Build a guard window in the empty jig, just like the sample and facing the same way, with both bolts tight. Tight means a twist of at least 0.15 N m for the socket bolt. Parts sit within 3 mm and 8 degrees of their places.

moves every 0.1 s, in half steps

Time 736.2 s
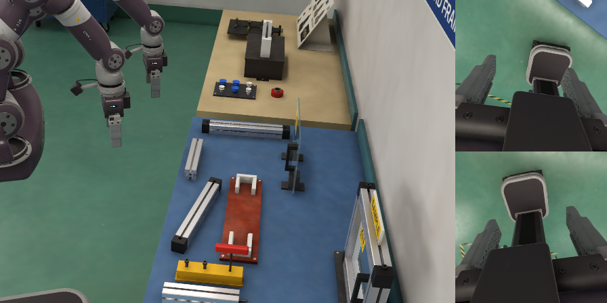C533 R439713587499600500524500403094e401603563 L458727685501600500525500403094e409625664

R499498498 L499498498
R499494498 L499492498
R499480498e500482500 L499480498e500482500
R497464500e501464502 L497464500e500466500
R497452500e500454500 L496450498e500454500
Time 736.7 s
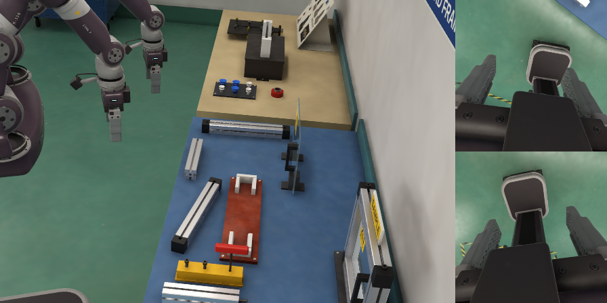C533 R439708587499600500524500403094e400599563 L458722685501600500525500403094e409621664

R497448497e496454498 L497446497e499452498
R499448498e497456497 L499450498e499456498
R499454498e500458500 L499454498e500460500
R499460498e501460502 L499458498e501460502
R499468498e507462505 L499466498e504464502
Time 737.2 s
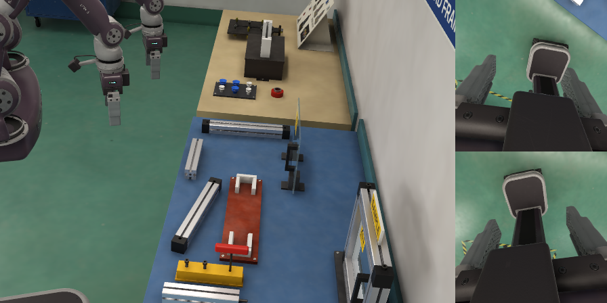C533 R439697587499600500524500403094e400587563 L458710685501600500525500403094e409609664

R497482500e510474505 L499482498e505478503
hold
hold
hold
hold
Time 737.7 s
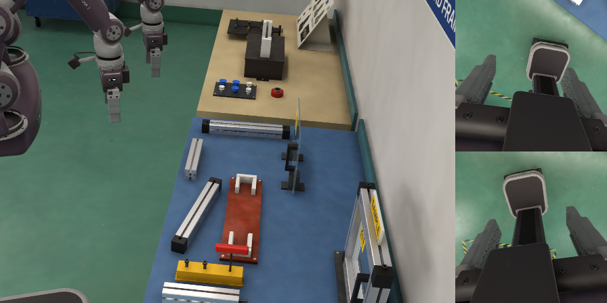C533 R439695587499600500524500403094e401584563 L458708685501600500525500403094e409606664

hold
B504502497
R499498498 B512505492
B523508486
B533512480
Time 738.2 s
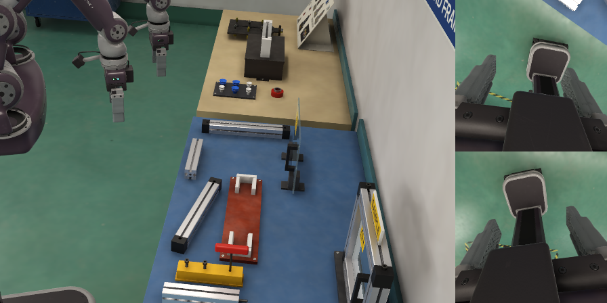C533 R444694588500600500521500402094e404584565 L465708685501600500522500402094e415606666

B542515474
B549517469
B555519465
B560521462
L499498498 B562521461
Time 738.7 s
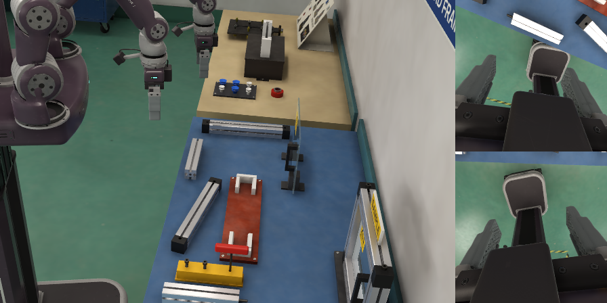C533 R469695593499600500509500400094e425584574 L503708687501600500509500400094e447606673

B563521460
B561521461
B558520463
B553519467
B546516471
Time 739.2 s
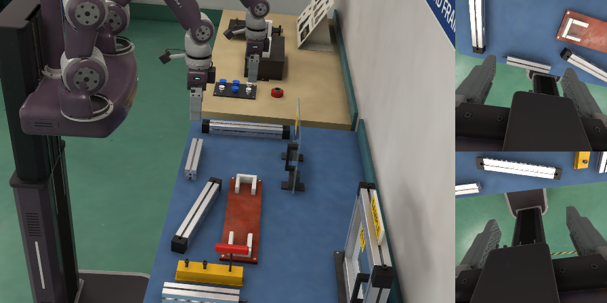C533 R497695594499600500495500400094e450584581 L542709683500600500496500400094e486606676

B537513476
B527510482
B517507489
B508503495
hold
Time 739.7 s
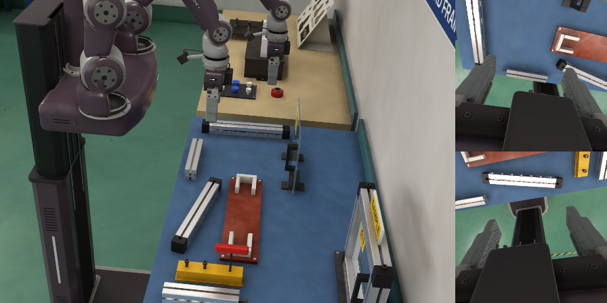C533 R505695593499600500491500400094e460584583 L555708680501600500491500400094e502606675

hold
hold
hold
hold
hold
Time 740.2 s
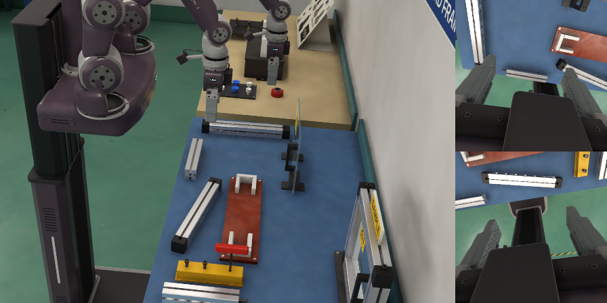C533 R505695593499600500491500400094e461584583 L555708679501600500491500400094e502606675

hold
hold
hold
hold
R500508506497486505500 L495506497493510501500
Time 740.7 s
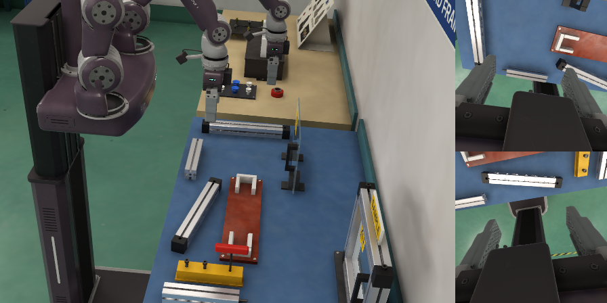C533 R505695593499600500492500400094e461584583 L555708679501600500490500400094e502606675

R499518514495470512500 L489516493487520503500
R501536528493458516500 L479534491484526503500
R503554540492452518500 L471550488483526502500
R505570551493450516500 L466562485482526500500
R507580560493448514500 L463566482482526500500
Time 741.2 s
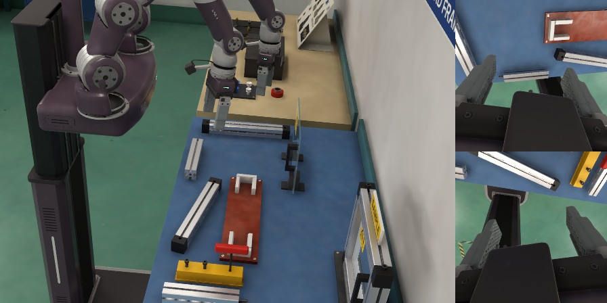C533 R506708603485598489533495406094e475593592 L549721676497599485468485407094e505611679

R505586564495450512500 L463568482482524500500
R505588564495452512500 L463570482482522500500
R504588563495454510500 L465570480482520497500
R505588561495456510500 L465570477482520497500
R503590558495456510500 L465570477479522497500
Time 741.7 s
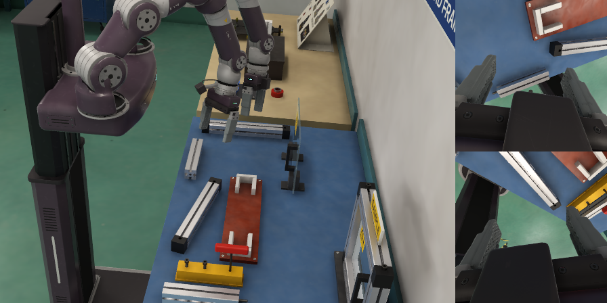C533 R508730618482596477567495426094e489614612 L541738672493595471451472417094e510624682

R501594554494456508500 L468568478478522495500
R499596548494456508500 L473560478478520493500
R497596539494456508500 L479550479477518491500
R492584515494458508500 L484534482477516488500
R490566495494466508500 L490518488478512487500
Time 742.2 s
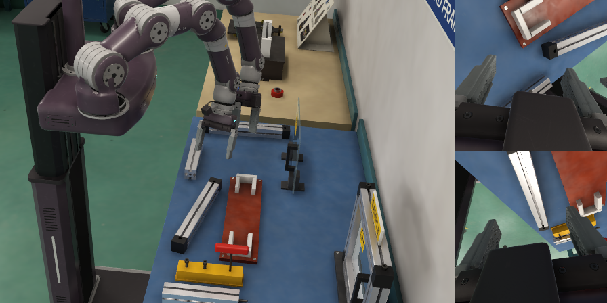C533 R508756629485591462592499461094e492640628 L535754666492587452434459437094e513639687

R492536491497480505500 L493506492486506493500
R495512494 L496500495495502497500
hold
hold
hold
hold
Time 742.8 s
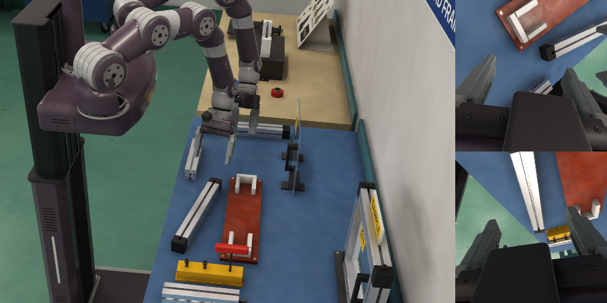C533 R507759628485591460594500466094e492645629 L534755666493585448432458440094e513642689

hold
L497496497
hold
hold
hold
R485524468500500500474
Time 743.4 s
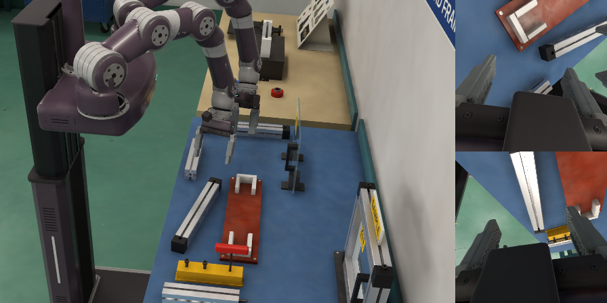C533 R507759628486591460594500466094e492645629 L534755666493585448432458440094e512641689

R475552437
R471564423
R472564424
R473564428
R473566431
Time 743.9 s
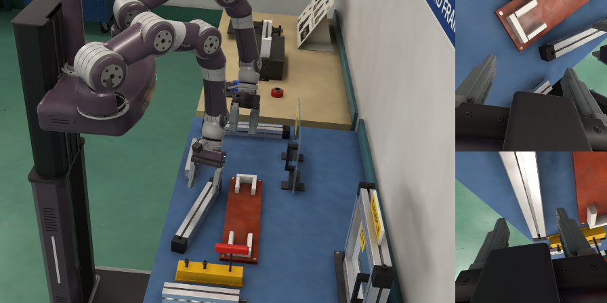C533 R500777608485590460594501466068e496655623 L534755666493585448432458440094e513641689

R480568452
R487566469
R493550482
R495532491
R497514497
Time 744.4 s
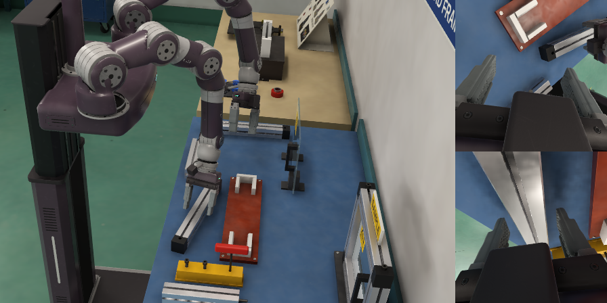C533 R497790602485590460594501466068e497669619 L534755666493585448432458440094e512641689

R499504498
hold
R499498498500500500460
R499498498500500500460
R499498498500500500460
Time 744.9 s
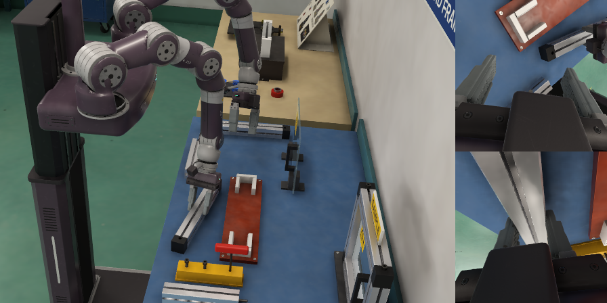C533 R497791602485590460594501466039e497669619 L534755666493585448432458440094e512641689

R499500498500500500490
R499500498500500500490
R499500498500500500490
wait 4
R499464498
R504430499500498497500
R533416498499496496500
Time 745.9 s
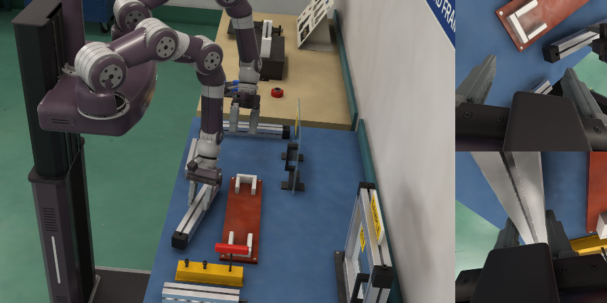C533 R498784602486591460594500467040e497662619 L535755666493585448432458440094e513641689

R563422496496492495500
R590440497496490495500
R604462498497488497500
R609480501500486500500
R605494505501482502500
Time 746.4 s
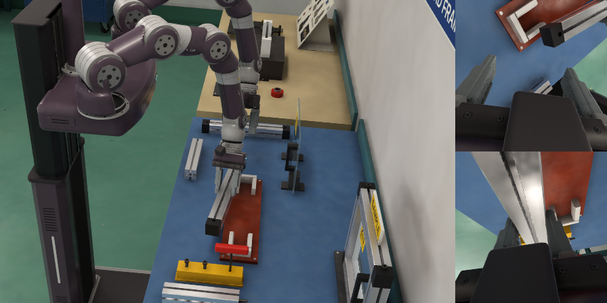C533 R521772602492590457597498477040e503655614 L535755666493585448432458440094e512641689

R578518505503480503500
R548536504503482503500
R520528502501488502500
R507506502
hold
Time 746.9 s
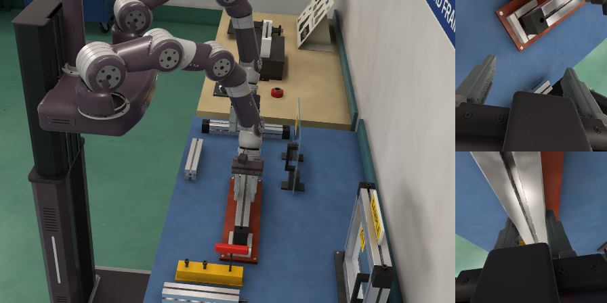C533 R533778603494590457599501489040e505665612 L534755666493585448432458440094e512641689

hold
R499496498
R499500498
R498504501
R498504504
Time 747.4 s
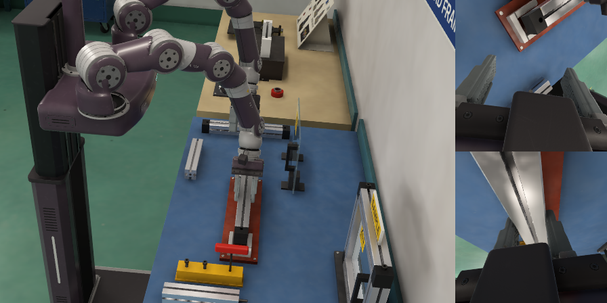C533 R533779603494590457599501489040e505667612 L534755666493585448432458440094e512641689

R498504501
R497506500
R499506498
R499506498
R497506500
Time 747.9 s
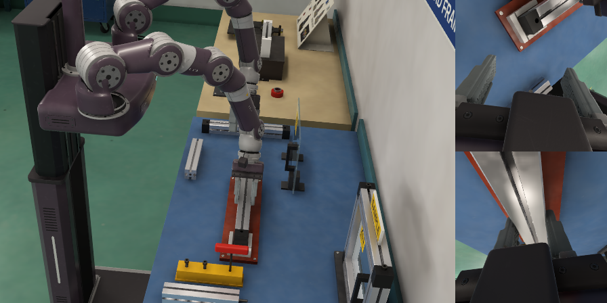C533 R533782603494590458599501489040e504670612 L534755666493585448432458440094e512641689

R497506500
R499506498
R499506498502500499500
R497506500
R497506500
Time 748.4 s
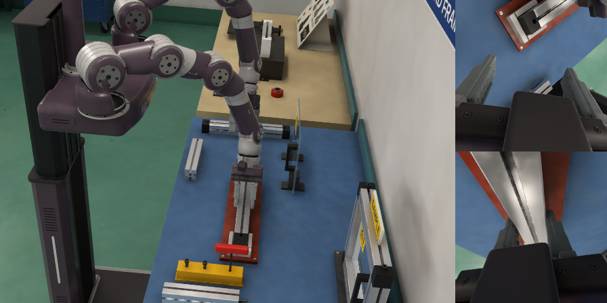C533 R533785603495591458599501489040e504673612 L534755666493585448432458440094e512641689

R499506498
R500506500
R498502501
R498500501
hold
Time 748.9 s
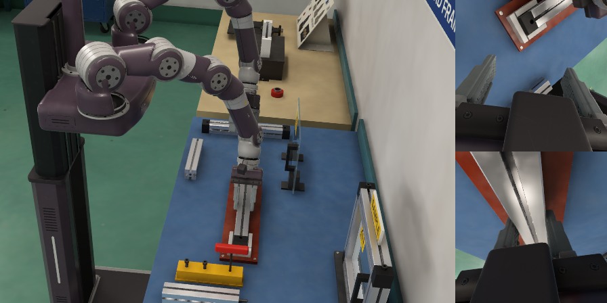C533 R533788603495590458599501489040e503676612 L534755666493585448432458440094e512641689

hold
R497494500
hold
hold
hold
R499498498500500500532
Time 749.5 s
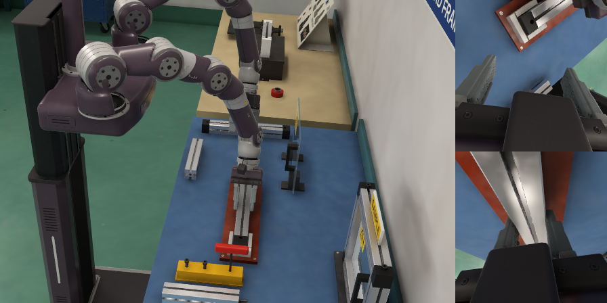C533 R533788603495590458599501489040e503676612 L534755666493585448432458440094e512641689

hold
hold
hold
hold
hold
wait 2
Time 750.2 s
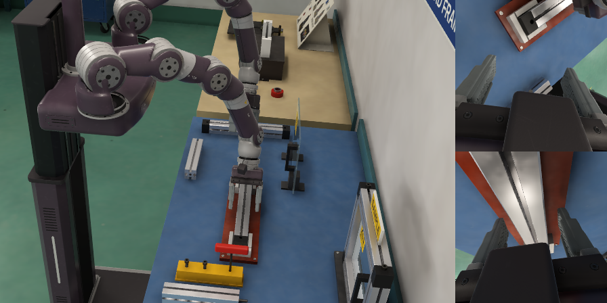C533 R533788603495590458599501489072e503676612 L534755666493585448432458440094e512641689

R497466500
R497436497503496500522
R497422487508482503500
R492424472515466511500
R486432449519456513500
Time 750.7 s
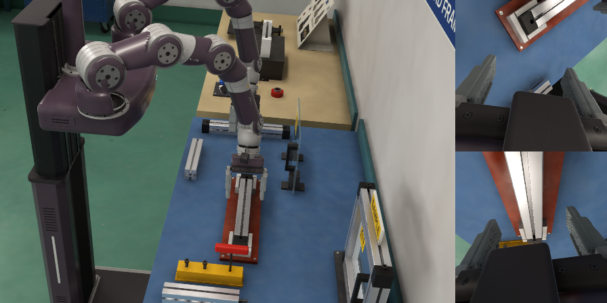C533 R533774601497593463600504502094e506657610 L534755666493585448432458440094e512641689

R479442426520454514500
R470454410519456513500
R466462405518458508500
R461470402516462507500
R458476402512464505500
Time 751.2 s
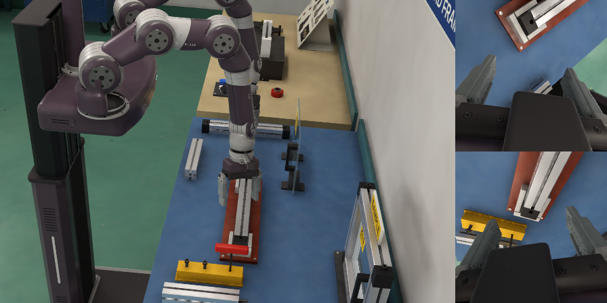C533 R527763582500598478592508539094e507638588 L534755666493585448432458440094e512642689

R454482403511466504500
R449486404511468504500
R446490406510470502500
R443494406508470501500
R442498408507470499500
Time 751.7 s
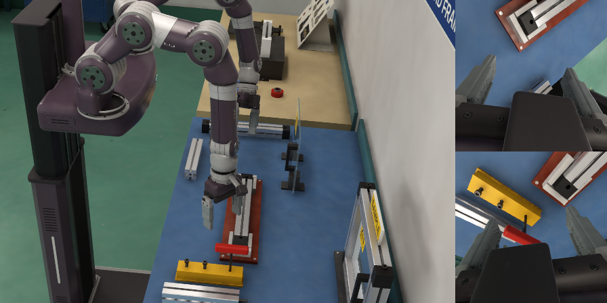C533 R513759554503600492573504568094e498633562 L534755666493585448432458440094e512642689

R439502410506468498500
R436506413505468496500
R434512414505468496500
R431520417500466494500
R432528421499464493500
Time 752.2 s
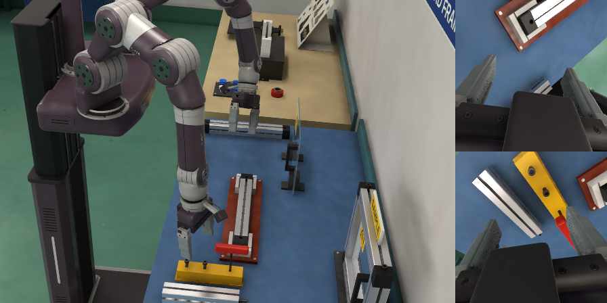C533 R496762532508600500549496587094e480636541 L534755666493585448432458440094e512642689

R443538430494458490500
R458548441491456489500
R487548461488458489500
R516540479489466491500
R521522490492480494500
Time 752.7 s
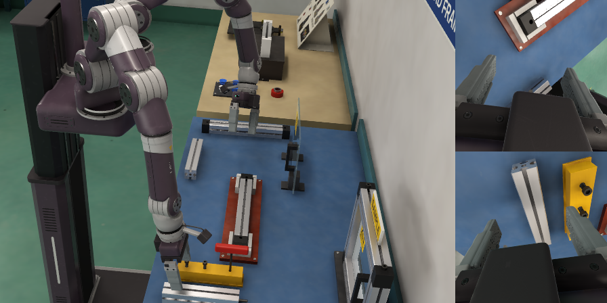C533 R489773519518598499514498599094e466650537 L534754665494585448432458440094e513642689

hold
hold
hold
R527516501500500500474
R552536500
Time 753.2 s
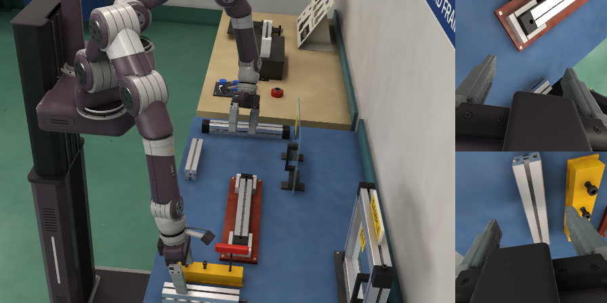C533 R491775519519598498511500599092e467653537 L534755666494585448432458440094e513642689

R554548501501502502500
R540550500
R523550502
R508546501
R503534500
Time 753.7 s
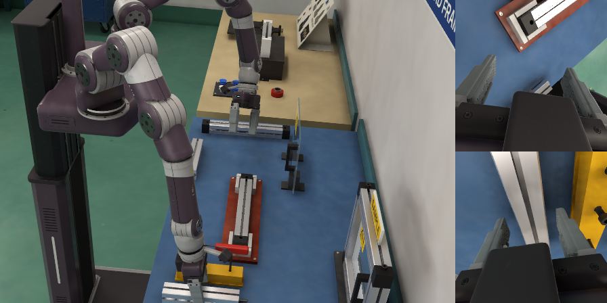C533 R502789519518598499512499599068e476666535 L534755665494585448432458440094e512641689

R501520502
R501508502
R500502500
hold
R498498501500500500460
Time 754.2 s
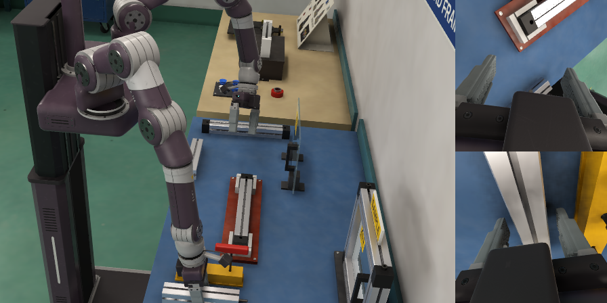C533 R502792519518598499512499599068e476669535 L534755666493585448432458440094e512642689

R498498501500500500460
R498498501500500500460
R497498500500500500490
R498498501500500500490
R498498501500500500490
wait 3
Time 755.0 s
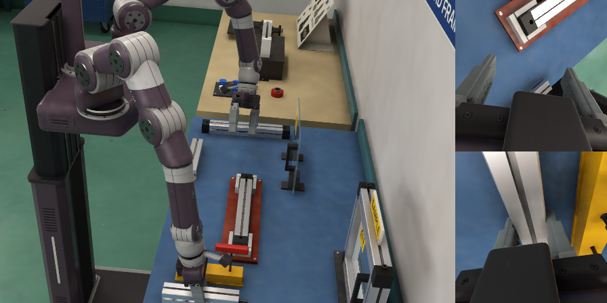C533 R502792519518598499512499599040e476669535 L534755665493585448432458440094e512642689

hold
hold
hold
R497462503502504499500
R497424503504510499500
R499400508509528498500
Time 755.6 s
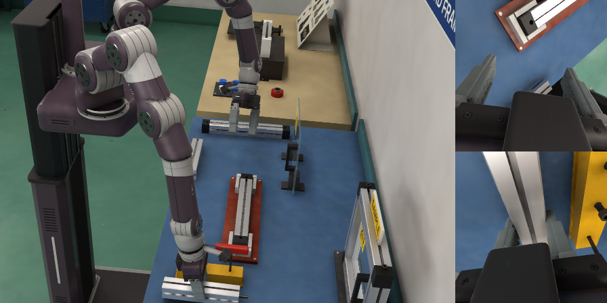C533 R502785519519598499515498599040e475662535 L534755665493585448432458440094e513642689

R497394521517544498500
R501390536521548500500 L497498503
R505394549523544502500
R508404564523538502500
R513412576524534503500
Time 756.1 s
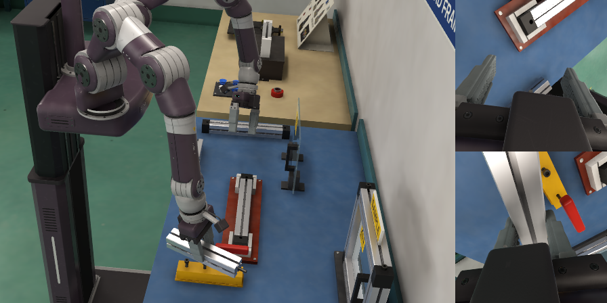C533 R503758529520598508552483584040e477635537 L534755665493585448432458440094e512641689

R514422588526530506500
R518432598528526508500
R522444605528520508500
R524454608529516509500
R527464611529512512500
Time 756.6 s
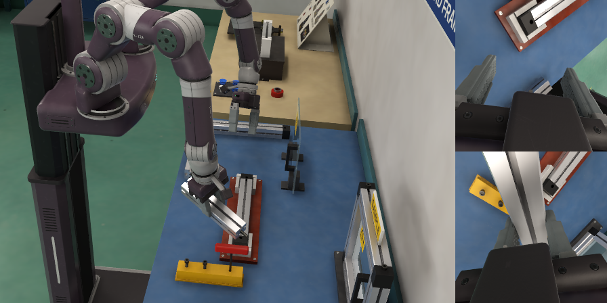C533 R509742554516595526571471564040e485619547 L534755666493585448432458440094e512641689

R529472614529510512500
R528480616527508513500
R528482616529508515500
R529488614530508517500
R532494615531508518500
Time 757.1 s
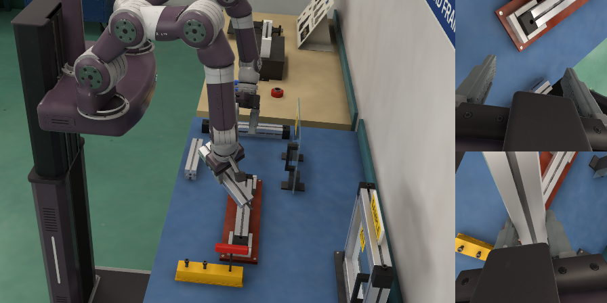C533 R516738580507589545579468552040e497620560 L534755666493585448432458440094e512641689

R531500613531510518500
R531504613530512519500
R532508612531512521500
R534512610535514523500
R534518608538518523500
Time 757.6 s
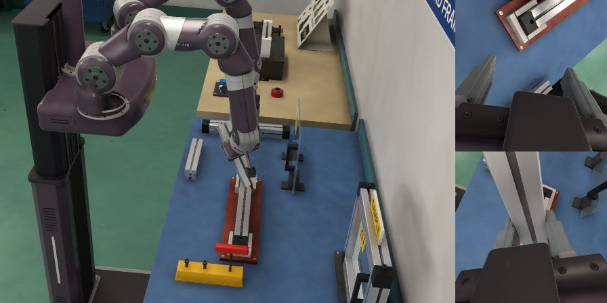C533 R525740610496574567589472535040e507633573 L534755666494585448432458440094e512641689

R533522603539522524500
R532524596543524526500
R532526586545526528500
R526524567545528525500
R519520547541526520500
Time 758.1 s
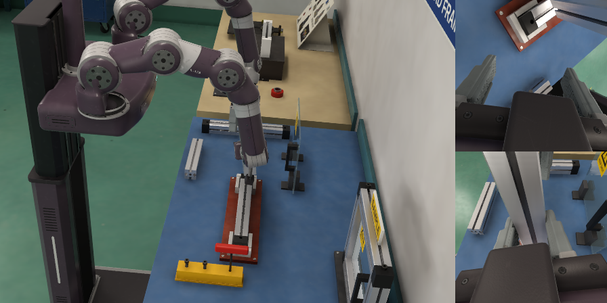C533 R535749637499540592599490505040e512660582 L534755666494585448432458440094e512641689

R512516529538524517500
R507512515533520514500
R502506506519514507500
hold
hold
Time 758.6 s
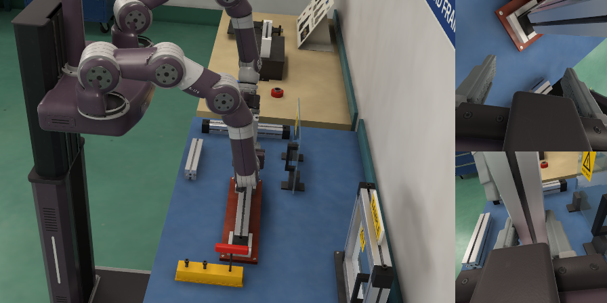C533 R537752642511520597599500489040e510674583 L534755666493585448432458440094e512641689

hold
R499498498
R497502500
R497506500501500502500
R497508500
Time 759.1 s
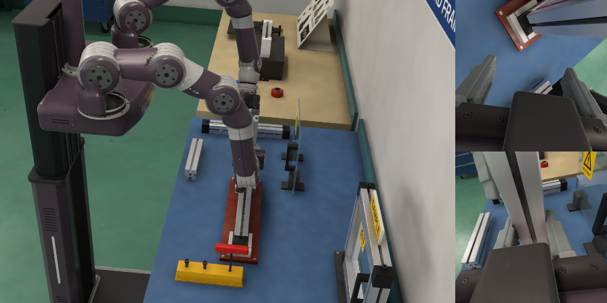C533 R537753642510520597599501489040e510676583 L534755666493585448432458440094e512641689

R499508498
R497508497
R497508497
R497508500502500499500
R497508500
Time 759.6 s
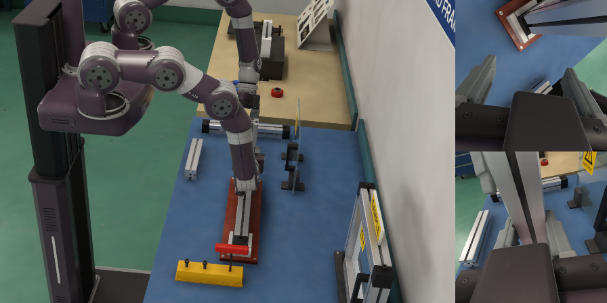C533 R537756642510520598599501489040e509679583 L534755666493585448432458440094e512641689

R497508497
R497506497
R499506498
R499508498
R499508498
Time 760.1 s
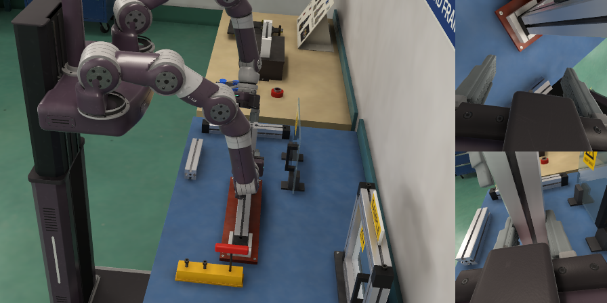C533 R537759642510519598599501490040e508683583 L534755666493585448432458440094e512641689

R499506498
hold
hold
hold
R499498498502500499500
hold
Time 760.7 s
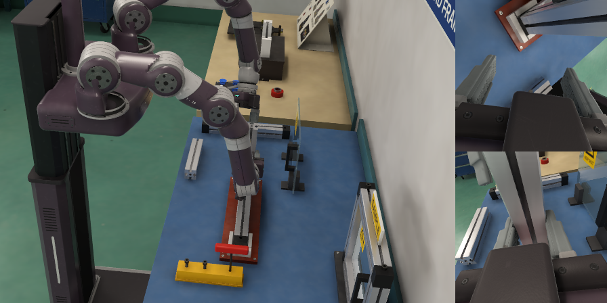C533 R537760642510519598599502490040e508684583 L534755666493585448432458440094e512641689

hold
hold
R498498501500500500532
hold
R499498498
hold
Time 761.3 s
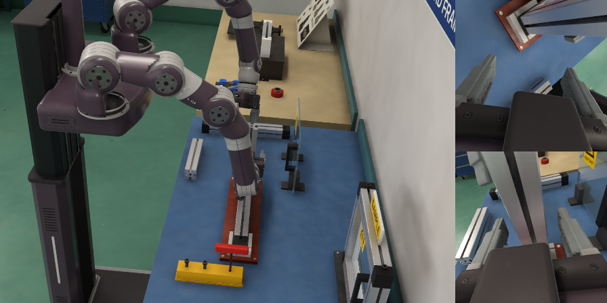C533 R537760642510519598599502490072e508684583 L534755666493585448432458440094e512641689

hold
hold
R495476478499500498500 L478510495513502497500
R491454455496500498522 L455524491525504492500
R488440431486498499500 L433532483532508491500
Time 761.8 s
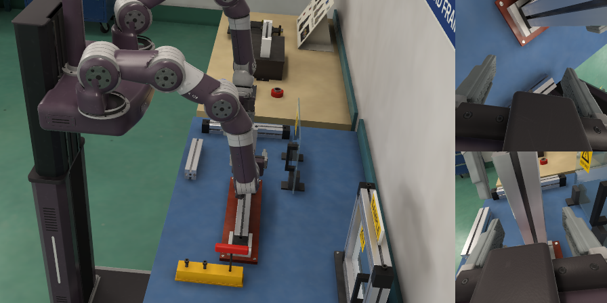C533 R537754636510521597599501489093e510678579 L529758665496591458429468437094e511640686

R485442415474496501500 L421532481533516495500
R482458399466496500500 L412532480536524499500
R480480391465494499500 L413530482536530499500
R478498385467494499500 L420524484534534500500
R475510385469494500500 L429518487534536500500
